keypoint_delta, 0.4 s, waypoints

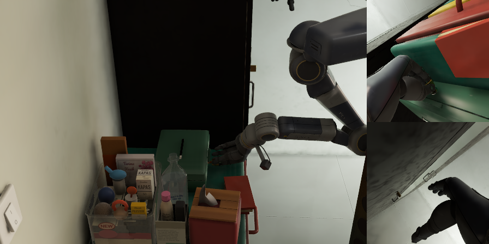R 327 556 1682, 0 100 0, -35 0 94, 96, tips 15 -12 123, 21 106 124, 4 106 125, -13 107 122, -28 104 102. L 73 947 1292, -91 41 9, -38 -72 -59, 0, tips 18 -43 124, 19 -58 127, 4 -52 124, -12 -49 122, -27 -51 109. Camera 984, -2 52 85, 100 4 0

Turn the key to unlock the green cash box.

R500500500500500501500500501 L501499510499500489499505479t498473486i501524489m501505498r500501500l500500500
